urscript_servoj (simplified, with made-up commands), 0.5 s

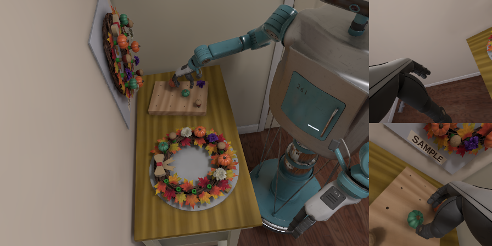R joints -29 36 32 114 20 -69 45, 286 -566 109, 0 0 -100, 63 -78 0, 56, tips 15 12 124, 21 82 126, 4 83 125. L joints 120 67 -109 134 66 -73 72, 421 250 357, 0 0 -100, -100 0 0, 96, tips 15 12 123, 21 -106 124, 4 -106 125. Torso joints 405. Base. Camera 743 291 1046, -27 -55 -79, -83 55 -10
right: servoj([-0.5056, 0.6339, 0.5661, 1.9891, 0.3511, -1.2050, 0.7921])
right: rq_move(107)
right: set_thumb([0.015, 0.012, 0.124])
right: set_index([0.021, 0.082, 0.126])
right: set_middle([0.004, 0.083, 0.125])
left: servoj([2.0908, 1.1628, -1.8944, 2.3400, 1.1592, -1.2773, 1.2513])
left: rq_move(0)
left: set_thumb([0.015, 0.012, 0.123])
left: set_index([0.021, -0.106, 0.124])
left: set_middle([0.004, -0.106, 0.125])
set_torso([0.405])
set_base([0.000, 0.000, 0.0000])

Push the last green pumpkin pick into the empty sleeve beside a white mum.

right: servoj([-0.4842, 0.6120, 0.5046, 1.9191, 0.3016, -1.1310, 0.8049])
right: rq_move(108)
right: set_middle([0.004, 0.083, 0.126])
